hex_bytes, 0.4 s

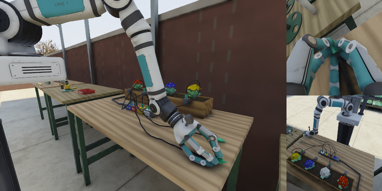R 213 289 366, 60 52 -61, -36 86 37, 22, tips 0 -20 147, 13 -3 149, 11 15 147, -11 15 146, -13 -4 149. Base. Camera 1119, -1 22 97, 100 3 0

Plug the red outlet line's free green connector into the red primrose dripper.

7E179E7827A982B827E3880084E801800800800800800800800800800800800800800800800
